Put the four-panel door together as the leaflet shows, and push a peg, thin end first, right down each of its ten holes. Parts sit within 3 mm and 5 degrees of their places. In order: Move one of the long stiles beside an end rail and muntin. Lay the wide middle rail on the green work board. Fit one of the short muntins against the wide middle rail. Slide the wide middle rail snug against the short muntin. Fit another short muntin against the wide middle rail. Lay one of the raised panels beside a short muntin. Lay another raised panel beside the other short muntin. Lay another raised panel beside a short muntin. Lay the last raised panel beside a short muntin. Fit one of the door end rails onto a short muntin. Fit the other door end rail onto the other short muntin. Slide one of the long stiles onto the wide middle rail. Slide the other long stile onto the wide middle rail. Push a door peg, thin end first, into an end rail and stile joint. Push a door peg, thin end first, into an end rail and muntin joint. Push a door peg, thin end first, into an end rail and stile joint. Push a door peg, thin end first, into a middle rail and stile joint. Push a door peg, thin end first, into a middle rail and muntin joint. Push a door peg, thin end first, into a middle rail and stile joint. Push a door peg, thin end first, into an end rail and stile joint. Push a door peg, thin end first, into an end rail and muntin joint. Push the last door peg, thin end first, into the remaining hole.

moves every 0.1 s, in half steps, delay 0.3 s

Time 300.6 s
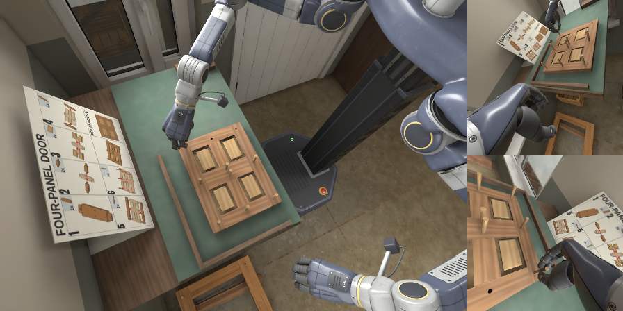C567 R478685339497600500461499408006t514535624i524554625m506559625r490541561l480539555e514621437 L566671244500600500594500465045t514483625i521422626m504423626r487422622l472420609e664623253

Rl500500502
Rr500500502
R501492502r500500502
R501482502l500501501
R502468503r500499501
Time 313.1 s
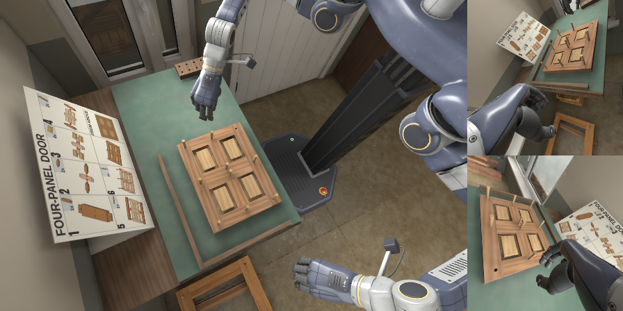C567 R499674364502600496464497407021t515529624i524565626m506565625r490540566l479539560e528617463 L566671244500600500594500465045t514483625i521422626m504423626r487422622l472420609e664624253

R493496600501488502500e562522543
R493500600500490500500e560518537
R494502602502490499500e552520527
R494500599503490500500e549514523
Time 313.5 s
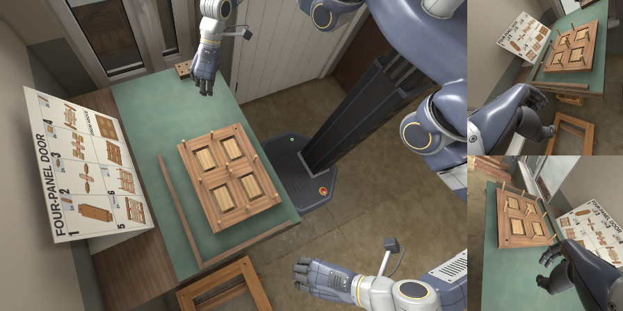C567 R498672383501600497471498404021t515529624i524565626m506565625r490540566l479539560e543620477 L566671244500600500594500465045t514483625i521422626m504423626r487422622l472420609e664623253

R494502599503490500500e542510518
R494506599503490500500e541508516
R494510599501490502500e534512511
R493512600501490502500e526510507
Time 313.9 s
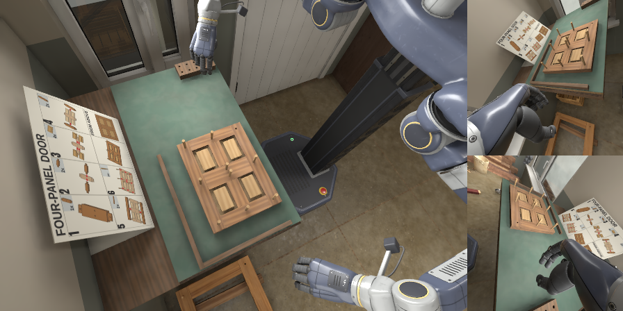C567 R496672409501600498480498402021t515529624i524565626m506565625r490540566l479539560e556624484 L566671244500600500594500465045t514483625i521422626m504423626r487422622l472420609e664623253

R495514596503490500500e517504505
R496522572503492500500
R498528545503494500500
R500528523
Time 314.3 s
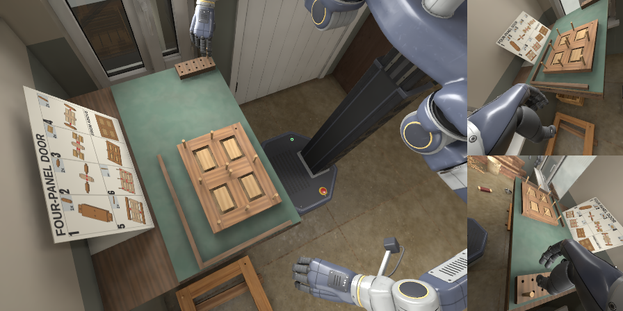C567 R494674431500600499487499401021t515529624i524565626m506565625r490540566l479539560e564627487 L566671244500600500594500465045t514483625i521422626m504423626r487422622l472420609e664623253

R501526507
R503524500
R502520499
R502512499
